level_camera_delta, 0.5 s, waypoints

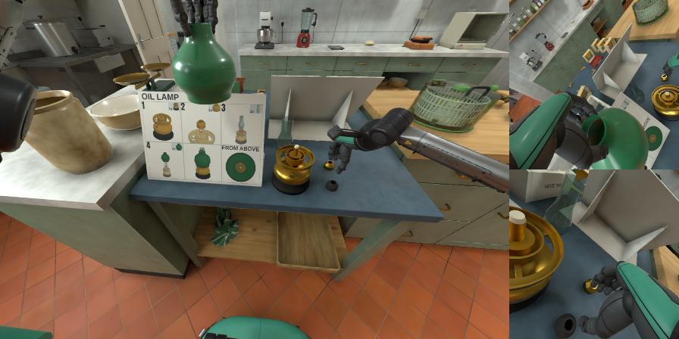R 266 379 421, -1 100 0, 3 0 100, 50, tips 15 14 124, 21 79 125, 3 79 126, -12 80 122, -28 82 109. L -112 28 440, 1 100 0, -53 1 -85, 47, tips 16 -17 124, 21 -79 125, 4 -80 125, -12 -72 121, -27 -75 109. Base. Head 5 37. Camera 460, -1 69 72, 100 1 0

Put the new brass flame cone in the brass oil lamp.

R513522562501501499499t500500500i500500500m500500500r500500500l500500500 L500499500500500500485t502460486i499525495m501517495r501502500l500500500 B500500500
